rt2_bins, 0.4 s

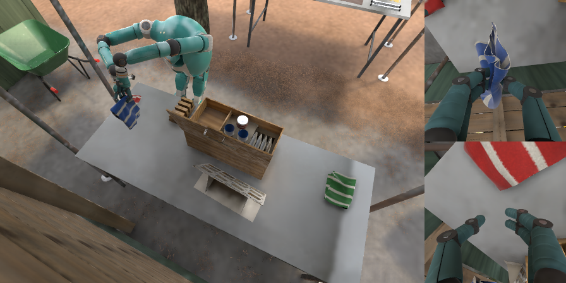R 573 -195 139, 35 18 -92, -87 43 -25, 34, tips 0 -26 145, 12 25 147, -12 25 146. L 689 16 393, 37 0 -93, 17 98 6, 1, tips 0 11 146, 12 -7 147, -12 -7 146. Base. Camera 1235 861 1382, -43 -23 -87, -42 91 -3

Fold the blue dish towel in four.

0 128 128 128 128 128 128 186 128 128 128 128 128 128 128 128 128 131 129 129 123 127 141 255 128 128 128 128 128 128 128 128 128 128 128 128
